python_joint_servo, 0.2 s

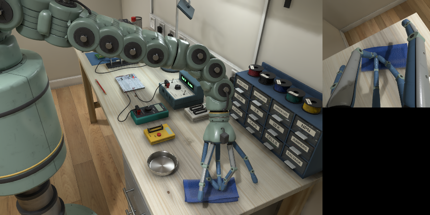R joints 68 37 -2 -1 -34 26 -108, 126 -641 27, -47 -22 -86, 48 75 -46, 1, tips 0 -6 191, 109 -35 186, 5 6 191, -4 6 192, -110 -36 186. Torso joints 236. Camera -424 -658 665, 77 29 -56, 35 -94 0
arm.servo_j([1.183, 0.645, -0.037, -0.021, -0.586, 0.448, -1.892])
arm.gripper.move(0.001)
arm.move_thumb(0.000, -0.006, 0.191)
arm.move_index(0.109, -0.035, 0.186)
arm.move_middle(0.005, 0.006, 0.191)
arm.move_ring(-0.004, 0.006, 0.192)
arm.move_little(-0.110, -0.036, 0.186)
torso.move(0.236)

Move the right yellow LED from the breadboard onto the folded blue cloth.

arm.servo_j([1.182, 0.644, -0.037, -0.019, -0.586, 0.447, -1.890])
arm.gripper.move(0.000)
arm.move_thumb(0.000, -0.005, 0.191)
arm.move_index(0.109, -0.036, 0.186)
arm.move_middle(0.004, 0.005, 0.191)
arm.move_ring(-0.003, 0.005, 0.192)
arm.move_little(-0.110, -0.036, 0.185)
